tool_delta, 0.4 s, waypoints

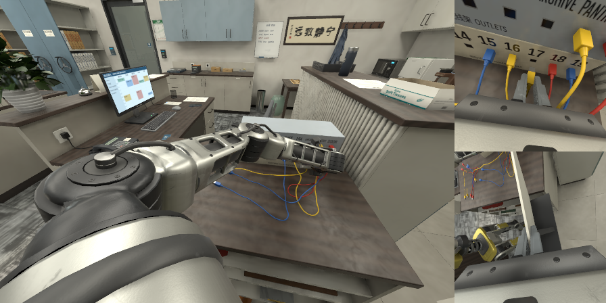R 522 174 -117, -30 82 50, 94 35 0, 4. L 353 437 519, 13 67 73, 98 0 -18, 14. Base. Head 55 35. Camera 502, 0 57 82, 100 0 0

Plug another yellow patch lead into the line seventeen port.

R501500498500501500496 L507498507500503500486 B500500500
